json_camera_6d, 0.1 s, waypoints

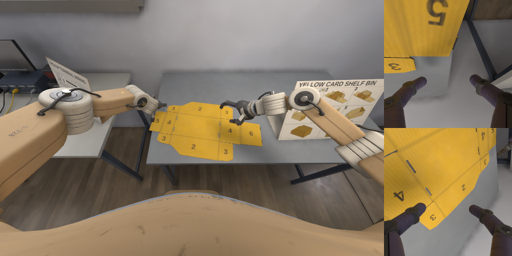R 173 -69 650, -44 4 90, -61 -75 -26, 70, tips 0 -44 146, 0 42 147. L -212 -135 783, -12 -15 98, -99 2 -12, 70, tips 0 44 146, 0 -43 147. Base. Head 0 57. Camera 1435, 0 -54 -84
{"right": {"position": [0.173, -0.069, 0.650], "rotation": [-0.663, 0.661, -0.353, -0.607, -0.750, -0.263], "gripper": 0.070, "thumb": [0.000, -0.044, 0.146], "index": [0.000, 0.042, 0.147]}, "left": {"position": [-0.212, -0.135, 0.783], "rotation": [0.000, 0.989, 0.148, -0.993, 0.018, -0.119], "gripper": 0.070, "thumb": [0.000, 0.044, 0.146], "index": [0.000, -0.043, 0.147]}, "base": [0.000, 0.000, 0.000], "head": [-0.001, 0.995]}

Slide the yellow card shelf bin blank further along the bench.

{"right": {"position": [0.195, -0.062, 0.677], "rotation": [-0.551, 0.802, -0.230, -0.775, -0.594, -0.215], "gripper": 0.070, "thumb": [0.000, -0.045, 0.147], "index": [0.000, 0.043, 0.147]}, "left": {"position": [-0.212, -0.135, 0.782], "rotation": [0.001, 0.990, 0.143, -0.993, 0.017, -0.117], "gripper": 0.070, "thumb": [0.000, 0.044, 0.146], "index": [0.000, -0.043, 0.147]}, "base": [0.000, 0.001, 0.000], "head": [-0.003, 0.987]}
